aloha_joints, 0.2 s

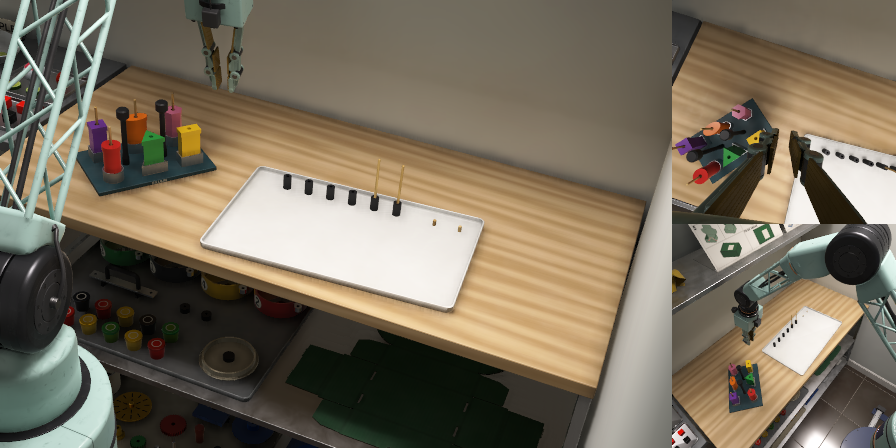R joints -10 37 93 1 38 -3, 900 156 1074, 20 5 -98, 20 -98 -1, 22. Torso joints 151. Base. Camera -692 -732 1987, 76 29 -57, 40 -91 7
[-0.171, 0.642, 1.628, 0.024, 0.663, -0.044, 0.13, 0.151, 0.000, 0.000, 0.000]

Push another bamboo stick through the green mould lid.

[-0.109, 0.636, 1.636, 0.023, 0.671, -0.079, 0.12, 0.151, 0.000, 0.000, 0.000]
